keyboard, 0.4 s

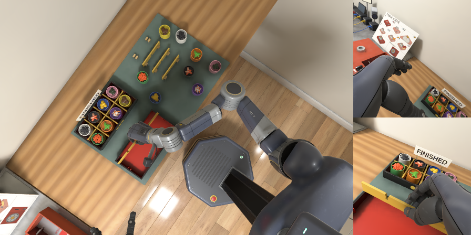R -161 950 -51, -23 93 -30, -85 -5 52, 1, tips 15 38 125, 21 54 126, 4 53 125, -13 51 122, -27 50 110. L -169 648 -268, -29 60 75, 92 -4 39, 96, tips 15 12 123, 21 -106 124, 4 -106 125, -13 -107 122, -28 -104 102. Camera 1060, 1 100 5, 100 -1 0

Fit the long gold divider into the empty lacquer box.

R> d25 f17 s25 x1
